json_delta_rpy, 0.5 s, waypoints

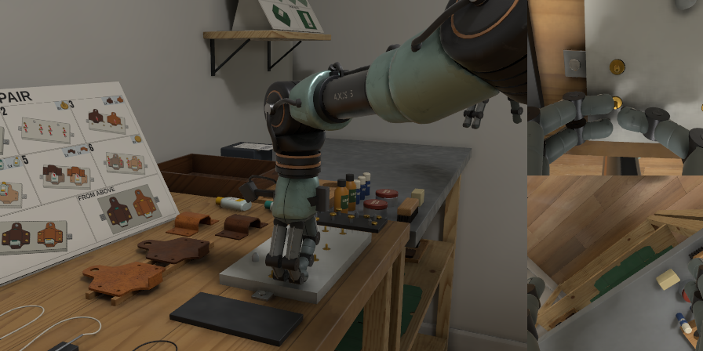R 545 -237 179, 0 0 -100, 0 100 0, 126, tips 0 -75 146, 12 74 147, -12 74 147. L 346 399 21, 0 0 -100, 57 -82 0, 3, tips 0 11 129, 12 -9 130, -12 -9 130. Base. Camera -247 785 326, 85 -48 -22, -49 -87 0

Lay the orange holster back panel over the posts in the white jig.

{"right": {"position": {"x": -0.1, "y": 0.1, "z": 0.0}}, "left": {"position": {"x": -0.9, "y": 0.2, "z": 41.9}, "rotation": {"roll": 0.1, "pitch": 0.0, "yaw": 0.0}, "grip": 0.15, "thumb": {"thumb_x": 0.0, "thumb_y": 7.9, "thumb_z": 1.0}, "index": {"index_x": 0.0, "index_y": -8.4, "index_z": 0.0}, "middle": {"middle_x": 0.0, "middle_y": -8.4, "middle_z": 0.0}}, "base": {"forward": 0.1, "left": 0.0, "turn_left": 0.0}}
